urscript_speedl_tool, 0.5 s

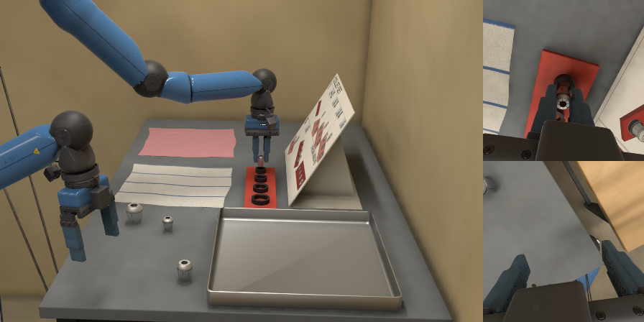R -272 585 1069, 13 99 -2, -42 4 -91, 94. L 66 650 1706, 0 100 0, 100 0 7, 19. Base. Camera 711, 1 36 93, 100 -1 0

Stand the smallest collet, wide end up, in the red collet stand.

speedl(in_tool([0.000, 0.000, 0.000, 0.00, 0.00, 0.00]), a=5) # right
rq_move(0) # right
speedl(in_tool([0.001, 0.000, 0.038, 0.01, 0.00, 0.00]), a=5) # left
rq_move(153) # left
set_base([0.000, 0.000, 0.000])
